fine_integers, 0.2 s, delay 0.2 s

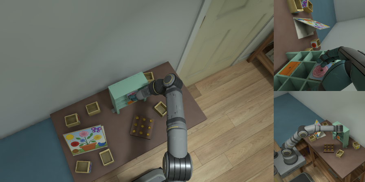R 574 -137 208, 50 0 -87, -1 100 0, 63, tips 13 1 105, 20 77 105, 6 77 105. Base. Camera 247 62 1098, 35 -20 -91, -46 -89 2
57400,-13746,20804,-82,26188,-39,6306,1274,143,10459,2006,7702,10532,558,7716,10540,0,0,0

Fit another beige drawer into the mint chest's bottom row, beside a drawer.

54187,-11560,19876,-47,27051,0,6843,1275,-112,10458,2004,7948,10529,499,8064,10535,-16,-9,1
